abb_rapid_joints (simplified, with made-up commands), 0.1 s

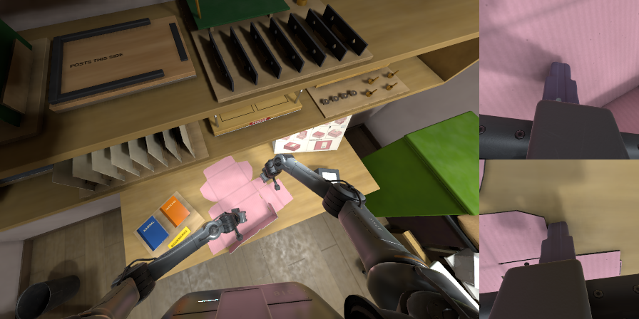R joints 37 20 -71 50 -51 -32 73, 446 -190 12, 0 0 -100, 46 -89 0, 0. L joints 2 19 -64 83 -11 -40 78, 254 -27 17, 19 -38 -90, 0 -92 39, 0. Torso joints 746. Base. Head -5 69. Camera 216 -5 973, 36 -3 -93, -9 -100 0
T_ROB_R: MoveAbsJ [37.4,20.2,-71.5,50.1,-51.3,-31.9,72.7], v10, fine, tool0;
T_ROB_R: g_MoveTo 0.0;
T_ROB_L: MoveAbsJ [1.8,19.2,-63.6,82.7,-10.8,-40.2,78.4], v10, fine, tool0;
T_ROB_L: g_MoveTo 0.0;
Set_torso [745.5];
Set_base [0.0,0.0,0.0];
Set_head [-5.0,68.8];

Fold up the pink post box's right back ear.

T_ROB_R: MoveAbsJ [36.9,19.9,-71.5,50.9,-51.3,-32.6,73.3], v60, fine, tool0;
T_ROB_R: g_MoveTo 0.4;
T_ROB_L: MoveAbsJ [1.9,18.7,-64.2,81.1,-9.6,-39.4,77.8], v80, fine, tool0;
T_ROB_L: g_MoveTo 0.5;
Set_torso [744.6];
